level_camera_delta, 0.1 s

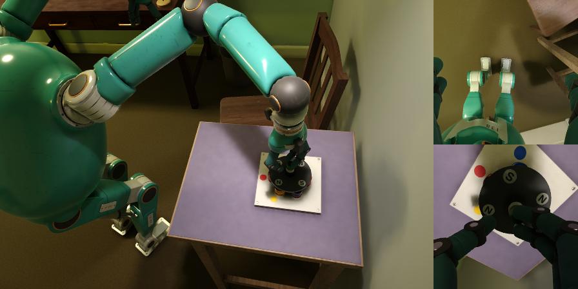R 86 655 404, 2 100 0, 87 -2 49, 17, tips 0 -19 146, 12 15 145, -12 15 145. L -291 561 903, 0 100 0, 80 0 -60, 126, tips 0 75 145, 12 -74 147, -12 -74 147. Base. Camera 768, -10 80 58, 99 13 0

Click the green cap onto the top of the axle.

R502503499500500500507t500500500i500507504m500507505 L502500499500500500500 B500500500
